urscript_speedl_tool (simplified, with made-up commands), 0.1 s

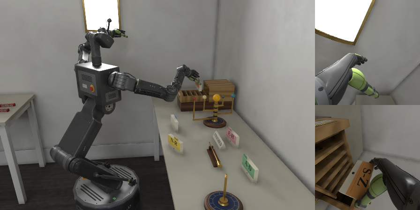R 317 590 1961, 82 57 6, -8 1 100, 96, tips 17 -21 119, 21 115 118, 4 114 122, -12 109 120, -28 107 100. L -267 242 2154, 88 33 33, 28 19 -94, 96, tips 15 12 123, 21 -106 124, 4 -106 125, -13 -107 122, -28 -104 102. Base. Camera 803, -1 37 93, 100 1 0

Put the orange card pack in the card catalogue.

right: speedl(in_tool([0.000, 0.000, 0.000, 0.00, 0.00, 0.00]), a=5)
right: rq_move(0)
right: set_thumb([0.000, 0.000, 0.000])
right: set_index([0.000, 0.000, 0.000])
right: set_middle([0.000, 0.000, 0.000])
right: set_ring([0.000, 0.000, 0.000])
right: set_little([0.000, 0.000, 0.000])
left: speedl(in_tool([0.000, 0.000, 0.000, 0.00, 0.00, 0.00]), a=5)
left: rq_move(0)
left: set_thumb([0.000, 0.000, 0.000])
left: set_index([0.000, 0.000, 0.000])
left: set_middle([0.000, 0.000, 0.000])
left: set_ring([0.000, 0.000, 0.000])
left: set_little([0.000, 0.000, 0.000])
set_base([0.000, 0.000, 0.00])
